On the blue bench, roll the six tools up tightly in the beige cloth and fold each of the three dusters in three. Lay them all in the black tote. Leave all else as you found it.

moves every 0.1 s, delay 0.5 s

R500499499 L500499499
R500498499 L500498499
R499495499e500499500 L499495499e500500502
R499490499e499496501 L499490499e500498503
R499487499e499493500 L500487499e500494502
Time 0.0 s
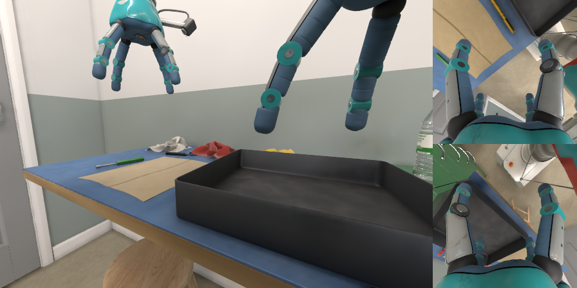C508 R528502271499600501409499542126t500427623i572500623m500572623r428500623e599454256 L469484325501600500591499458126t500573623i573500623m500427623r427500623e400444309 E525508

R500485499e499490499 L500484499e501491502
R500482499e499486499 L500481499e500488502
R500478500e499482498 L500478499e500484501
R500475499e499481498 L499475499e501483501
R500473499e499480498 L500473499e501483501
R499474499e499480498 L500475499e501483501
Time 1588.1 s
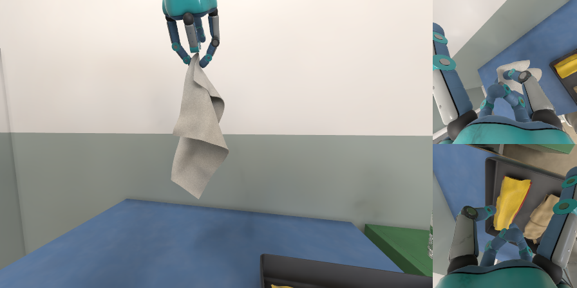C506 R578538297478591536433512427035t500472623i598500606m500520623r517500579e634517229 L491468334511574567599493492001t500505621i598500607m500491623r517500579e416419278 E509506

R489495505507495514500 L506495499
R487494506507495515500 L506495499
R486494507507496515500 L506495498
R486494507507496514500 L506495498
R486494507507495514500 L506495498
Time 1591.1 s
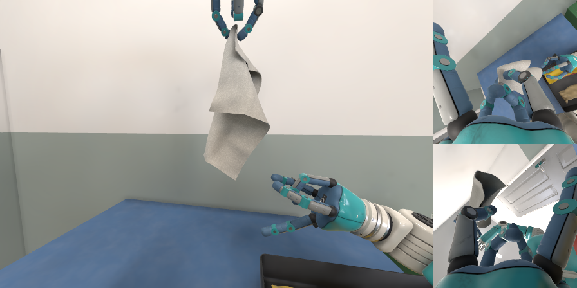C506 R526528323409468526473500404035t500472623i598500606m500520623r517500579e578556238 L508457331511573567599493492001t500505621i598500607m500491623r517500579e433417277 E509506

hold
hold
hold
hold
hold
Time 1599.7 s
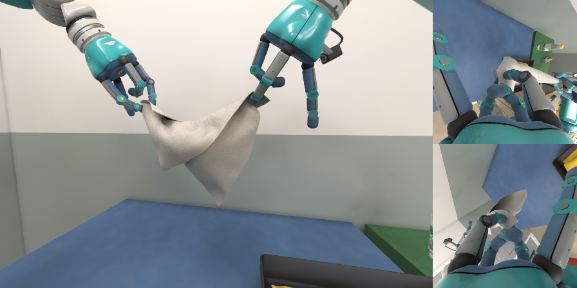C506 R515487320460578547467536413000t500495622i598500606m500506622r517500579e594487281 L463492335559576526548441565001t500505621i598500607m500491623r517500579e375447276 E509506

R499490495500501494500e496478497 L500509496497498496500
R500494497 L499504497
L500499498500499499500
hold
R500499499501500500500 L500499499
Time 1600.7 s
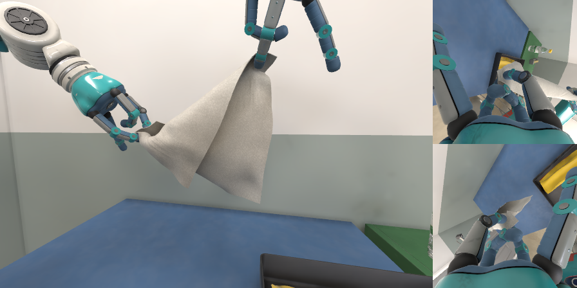C506 R515477315482585549474544414000t500495622i598500606m500506622r517500579e588463281 L463503331568570523532444577001t500505621i598500607m500491623r517500579e371453274 E509506

hold
hold
hold
hold
hold
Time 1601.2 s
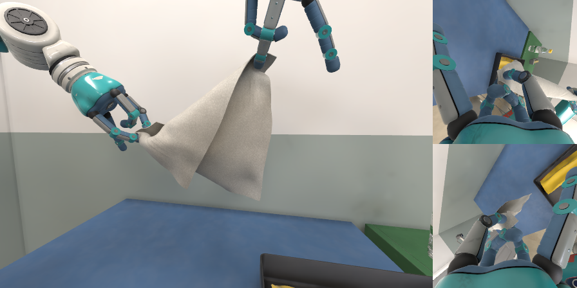C506 R515477315482585550474544414000t500495622i598500606m500506622r517500579e588463281 L462504331568570523532444577001t500505621i598500607m500491623r517500579e371453274 E509506

hold
R500498499
hold
hold
hold
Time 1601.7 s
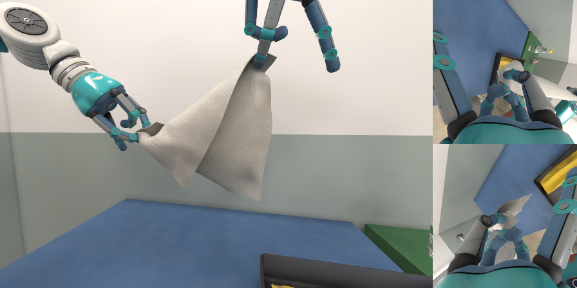C506 R515477315482585550474544414000t500495622i598500606m500506622r517500579e588463281 L462504331568570522532444577001t500505621i598500607m500491623r517500579e371453274 E509506

hold
hold
hold
hold
hold
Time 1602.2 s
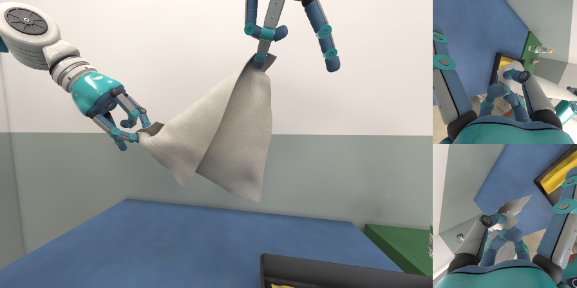C506 R515477315482585550474544414000t500495622i598500606m500506622r517500579e588463281 L462504331568570522532444577001t500505621i598500607m500491623r517500579e371453274 E509506

Lt500505501m500496500
Lt500507501
Lt500507501
Lt500507501m500496500
Lt500507501m500496500
Lt500507501m500496500
Lt500507500m500495500
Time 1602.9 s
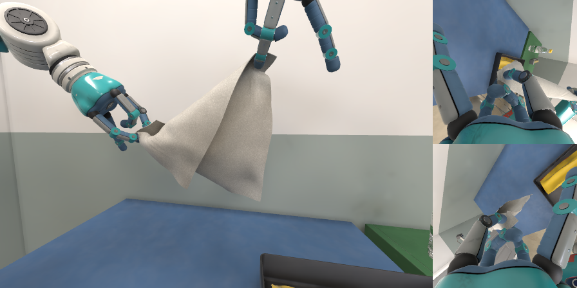C506 R515477315482585550474544414000t500495622i598500606m500506622r517500579e588463281 L462504331568570522532444577006t500508622i598500607m500489622r517500579e371453274 E509506

Lt500507500m500495500
Lt500507500m500494501
Lt500507500m500495501
Lt500505499
Lt500502499
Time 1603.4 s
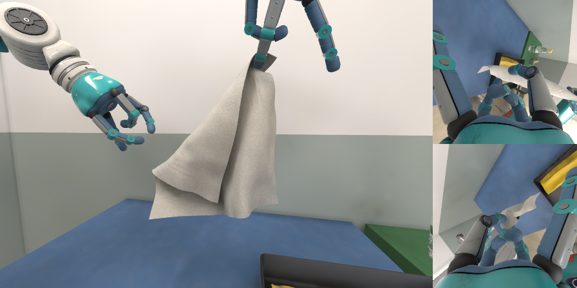C506 R515477315482585550474544414000t500495622i598500606m500506622r517500579e588463281 L462504331568570522532444577022t500519623i598500607m500483622r517500579e371453274 E509506

Lt500500499
Lt500502501
hold
hold
hold
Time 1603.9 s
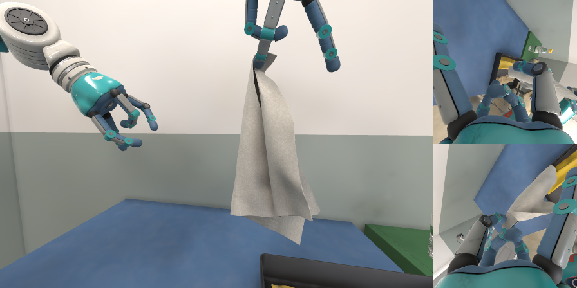C506 R515477315482585550474544414000t500495622i598500606m500506622r517500579e588463281 L462503331568570522532444577036t500527622i598500607m500477623r517500579e371453274 E509506

hold
hold
hold
hold
hold
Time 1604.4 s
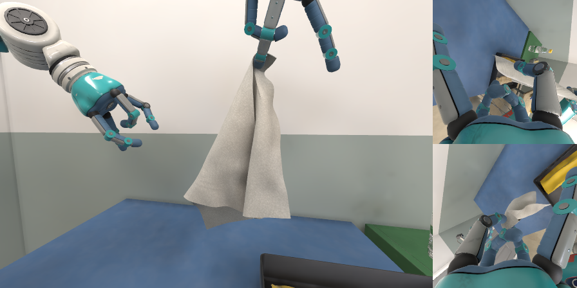C506 R515477315482585550474544414000t500495622i598500606m500506622r517500579e588463281 L462503331568570522532444577039t500529623i598500607m500477623r517500579e371453274 E509506

hold
hold
hold
hold
hold
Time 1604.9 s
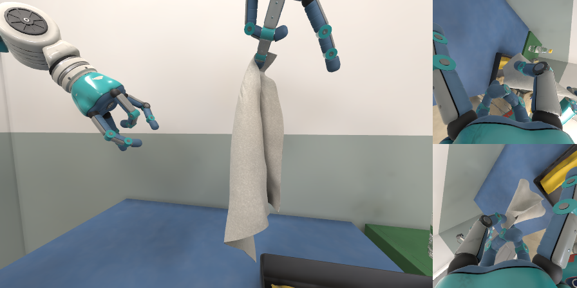C506 R515477315482585550474544414000t500495622i598500606m500506622r517500579e588463281 L462503331568570522532444577039t500529623i598500607m500477623r517500579e371453274 E509506

hold
hold
hold
hold
hold
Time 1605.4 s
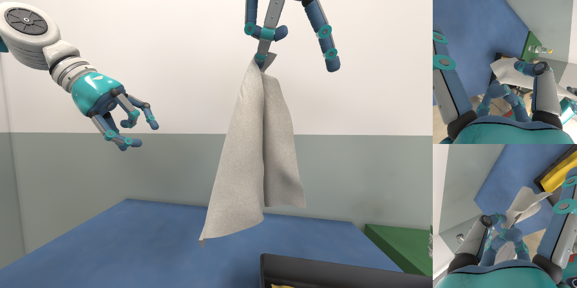C506 R515477315482585550474544414000t500495622i598500606m500506622r517500579e588463281 L462503331568570522532444577039t500529623i598500607m500477623r517500579e371453274 E509506

hold
hold
hold
hold
hold
